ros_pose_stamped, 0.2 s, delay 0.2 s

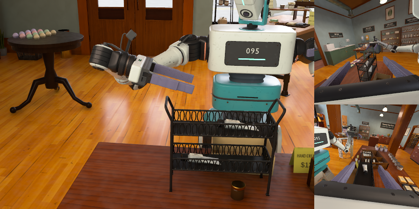R 548 -220 331, -5 96 -27, 100 5 0, 90. L 375 197 377, 48 -88 -7, -88 -48 1, 128. Camera 1506 -183 635, -92 -13 -36, -13 99 0
right_pose: {position: {x: 0.5483, y: -0.2205, z: 0.3311}, orientation: {x: -0.548, y: -0.580, z: -0.416, w: 0.437}}
right_gripper: {position: 0.0897}
left_pose: {position: {x: 0.3747, y: 0.1966, z: 0.3770}, orientation: {x: 0.631, y: -0.370, z: 0.584, w: 0.353}}
left_gripper: {position: 0.1280}

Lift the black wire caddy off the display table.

right_pose: {position: {x: 0.5527, y: -0.2299, z: 0.3148}, orientation: {x: -0.538, y: -0.575, z: -0.424, w: 0.448}}
right_gripper: {position: 0.1280}
left_pose: {position: {x: 0.3747, y: 0.1965, z: 0.3770}, orientation: {x: 0.631, y: -0.370, z: 0.584, w: 0.353}}
